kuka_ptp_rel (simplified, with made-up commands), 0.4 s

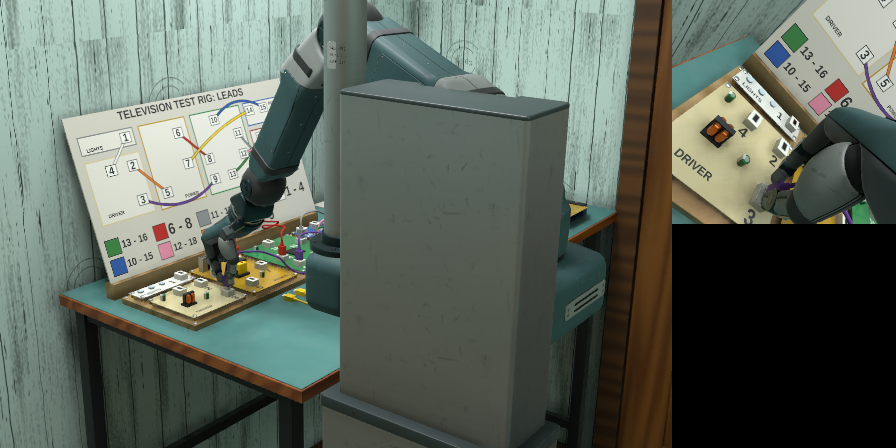R joints -78 60 87 -6 -10, 186 647 57, 11 2 -99, 7 100 3, 2, tips 14 34 124, 16 58 126, 6 45 63. Torso joints 695. Base. Camera -968 -538 698, 74 59 -31, 62 -78 0

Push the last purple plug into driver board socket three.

PTP_REL {A1 0.24, A2 0.08, A3 0.00, A4 -0.08, A5 -0.18}
GRIP(0.0)
